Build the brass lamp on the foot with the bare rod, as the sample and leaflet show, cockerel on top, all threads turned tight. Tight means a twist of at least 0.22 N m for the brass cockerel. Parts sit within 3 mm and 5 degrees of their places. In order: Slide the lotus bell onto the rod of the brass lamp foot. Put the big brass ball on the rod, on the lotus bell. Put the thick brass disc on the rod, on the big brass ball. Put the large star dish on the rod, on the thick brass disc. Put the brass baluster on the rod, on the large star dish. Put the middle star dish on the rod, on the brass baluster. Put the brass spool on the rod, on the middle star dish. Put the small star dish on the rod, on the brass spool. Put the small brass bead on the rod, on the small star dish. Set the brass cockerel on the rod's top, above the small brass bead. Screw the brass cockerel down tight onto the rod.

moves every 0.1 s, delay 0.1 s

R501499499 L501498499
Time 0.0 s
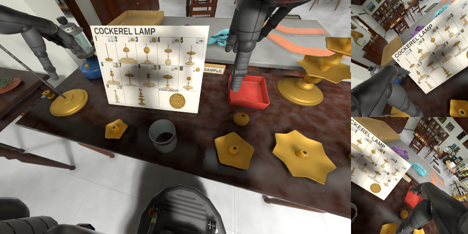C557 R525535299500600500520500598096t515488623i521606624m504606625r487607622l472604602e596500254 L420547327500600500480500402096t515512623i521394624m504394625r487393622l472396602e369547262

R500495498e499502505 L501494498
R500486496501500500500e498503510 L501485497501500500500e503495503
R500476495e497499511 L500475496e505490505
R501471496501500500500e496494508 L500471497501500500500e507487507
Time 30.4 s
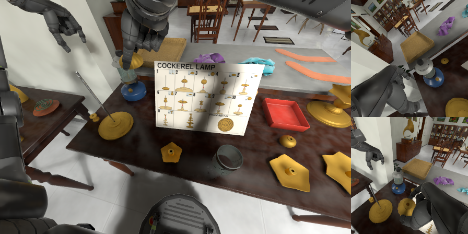C552 R472534319450587502503500600030t517515624i515575625m506545563r490543556l478542551e572513279 L407540367500600500479500402044t515494625i515412626m506456574r490460566l478461560e390549293

B504560495
Rt501527494 B504556495
B504552496
B504547497
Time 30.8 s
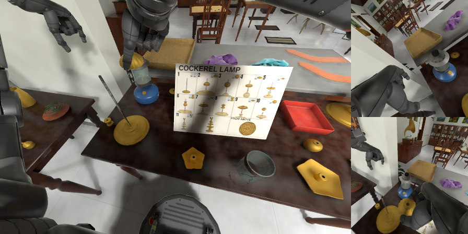C552 R473534319451587502503500600030t517515624i515575625m506545563r490543556l478542551e575513279 L408540367500600500479500402044t515494625i515412626m506456574r490460566l478461560e393549292

B504541497
B503534498
B502528498
B501519499
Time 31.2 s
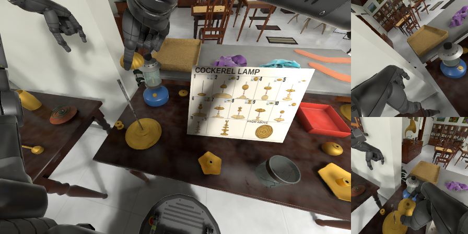C552 R473534319451587502503500600030t516515624i515576625m506545563r490543556l478542551e574513279 L408540367500600500479500402044t515494625i515412626m506456574r490460566l478461560e392549292

B501512499
hold
hold
hold
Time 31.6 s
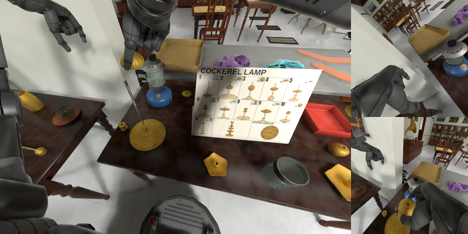C552 R473534319451587502503500600030t516515624i515576625m506545563r490543556l478542551e573513279 L408540367500600500479500402044t515494625i515412626m506456574r490460566l478461560e391549293

hold
hold
hold
hold
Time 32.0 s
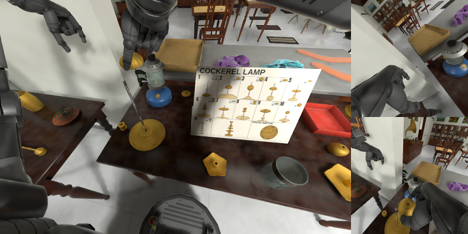C552 R472534319451587502503500600030t516515624i515576625m506545563r490543556l478542551e572513279 L408540367500600500479500402044t515494625i515412626m506456574r490460566l478461560e390549293

hold
hold
hold
hold
R493505499
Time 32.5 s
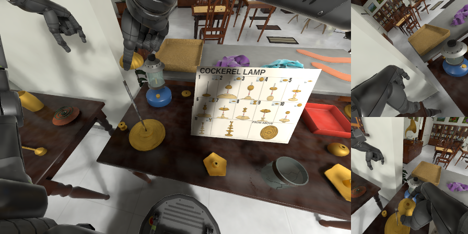C552 R473534319450587502503500600030t516515624i515576625m506545563r490543556l478542551e572513279 L408540367500600500479500402044t515494625i515412626m506456574r490460566l478461560e390549293

R486511501
R479518502
R478519503
R481518501
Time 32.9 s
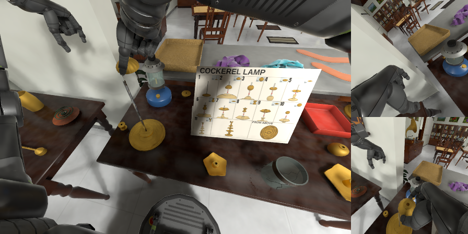C552 R468538320451587502503500600030t516515624i515576625m506545563r490543556l478542551e568515281 L408540367500600500479500402044t515494625i515412626m506456574r490460566l478461560e390549293

R486513500e488499501
R494509499e492492497
R499507499e496493497
R501506498e499498499
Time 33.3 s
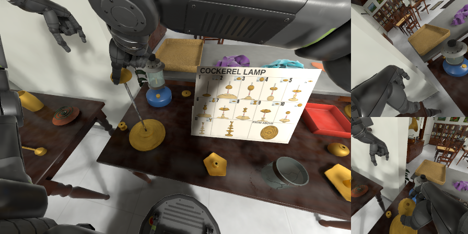C552 R461545321451587502503500600030t516515624i515576625m506545563r490543556l478542551e563515282 L408540367500600500479500402044t515494625i515412626m506456574r490460566l478461560e390549293

R501506499
hold
hold
R501498498
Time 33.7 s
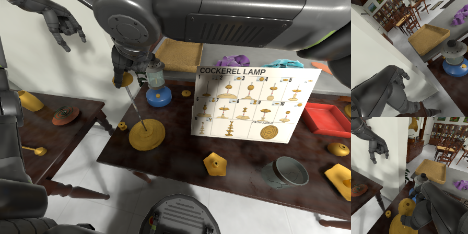C552 R461547321450587502503500600030t515515624i515576625m506545563r490543556l478542551e563515282 L408540367500600500479500402044t515494625i515412626m506456574r490460566l478461560e390549293

hold
hold
R501510498
R501523499
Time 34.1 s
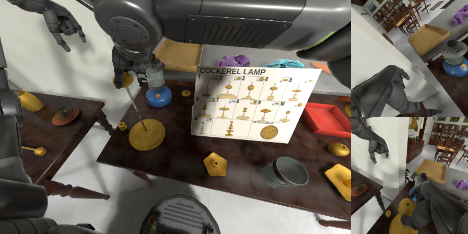C552 R461548321450587502503500600030t515515624i515576625m506545563r490543556l478542551e563515282 L408540367500600500479500402044t515494625i515412626m506456574r490460566l478461560e390549293

R501538499
R500545499e499519509
R501551498e499523509
R500552498e499523509
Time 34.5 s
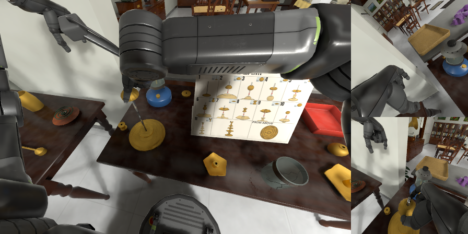C552 R461564321451587502503500600030t515515624i515576625m506545563r490543556l478542551e564521285 L408540367500600500479500402044t515494625i515412626m506456574r490460566l478461560e390549293

R501554498t504527494e498535512
R500552499e499552514
R500552498e500569514
R500552498e499569509
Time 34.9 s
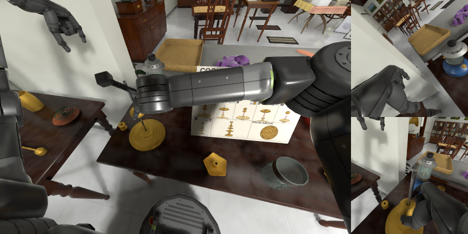C552 R461585321451587502503500600030t516515624i515576625m506545563r490543556l478542551e564534289 L408540367500600500479500402044t515494625i515412626m506456574r490460566l478461560e390549293

R500551498e499565503
R500549498e498553499
R500543498e498545496
R500534499e498537495
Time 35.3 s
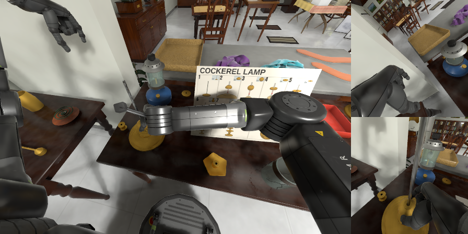C552 R461605321451587502503500600030t516515624i515576625m506545563r490543556l478542551e564559291 L408540366500600500479500402044t515494625i515412626m506456574r490460566l478461560e390549293

R500522499e498527496
R500515498e498516497
R500506499
R500501499
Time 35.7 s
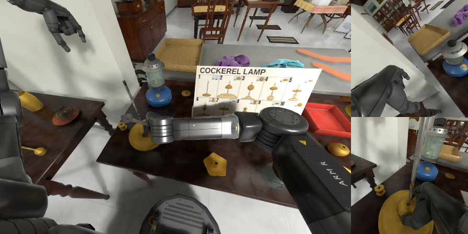C552 R461615321451587502503500600030t516515624i515576625m506545563r490543556l478542551e564571289 L408540367500600500479500402044t515494625i515412626m506456574r490460566l478461560e390549293

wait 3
R500499499t502514498i501486498
Rt500501500i500500501
Rt500499500i500501500
Rt500498500i500501500
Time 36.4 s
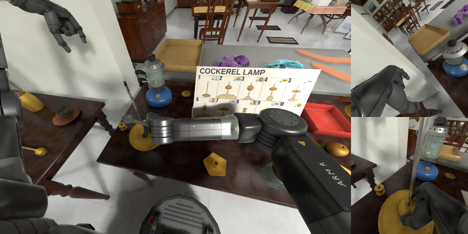C552 R461615321450587502503500600032t515514624i515577626m506545563r490543556l478542551e564571289 L408540367500600500479500402044t515494625i515412626m506456574r490460566l478461560e390549293

Rt500498500i500501499
Rt500498500i500502500
Rt500493500i500508500m500499504r500498504l500499503
Rt500491500i500511500m500499506r500499503
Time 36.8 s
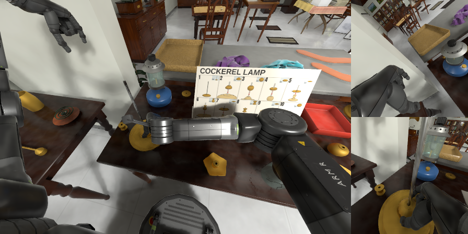C552 R461615321450587502503500600035t515512624i515579625m506545563r490543556l478542551e564571289 L408540367500600500479500402044t515494625i515412626m506456574r490460566l478461560e390549293

Rt500493500i500508500m500500506r500498507l501498506
Rm500500506r500500504
Rm500500505r500500504l500500503
Rm500499504r500500502l500500502
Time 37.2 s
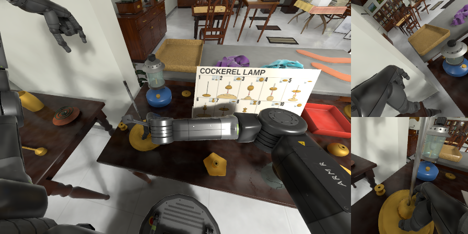C552 R461615321450587502503500600048t515504624i515589626m506544571r490541563l479539557e564571289 L408540367500600500479500402044t515494625i515412626m506456574r490460566l478461560e390549293

R504494499m500500503r500500502
R509487498t500501500
R519480498r500499501l501500501
R531477498r500499501e529485498
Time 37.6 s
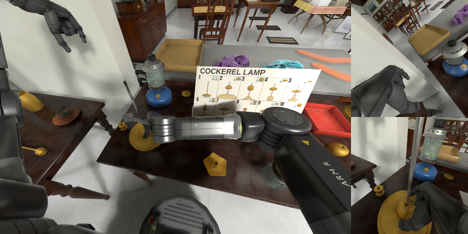C552 R463612321450587502503500600048t515504624i515589626m506544574r490541565l478539559e565570289 L408540367500600500479500402044t515494625i515412626m506456574r490460566l478461560e390549293

R542475497e540483494
R550475494r500500501e547483489
R554476491e552484484
R556479488500499500500e554486479
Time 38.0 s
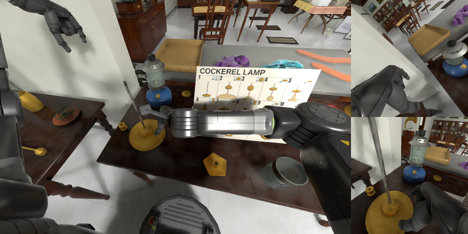C552 R480603320450587502503499600047t515504624i515589626m506544574r490540566l479539559e580564287 L408540367500600500479500402044t515494625i515412626m506456574r490460566l478461560e390549293

R558482486e555488473
R559484486e555489467
R559487485499499500500e554489461
R559489485e551490456
